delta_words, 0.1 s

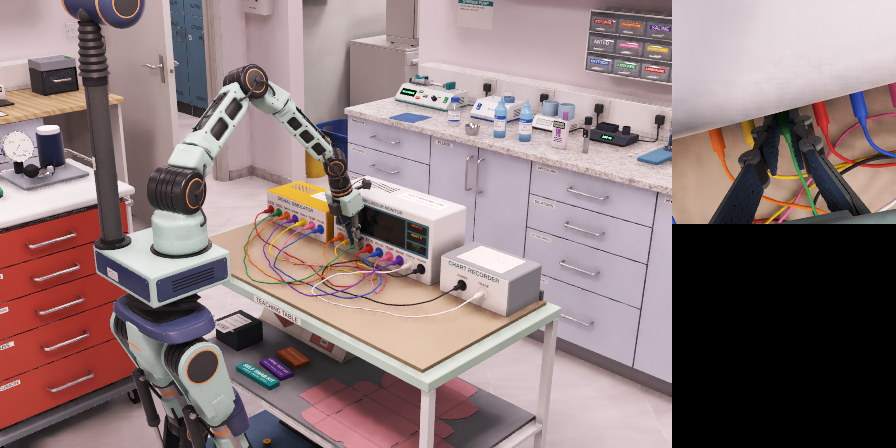R 53 962 2318, 22 95 22, 68 1 -73, 13. Base. Camera 1036, 0 36 93, 100 0 0

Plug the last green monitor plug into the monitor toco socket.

R left 1 down 1 near 1 tipaway 0 open 14 B500500500
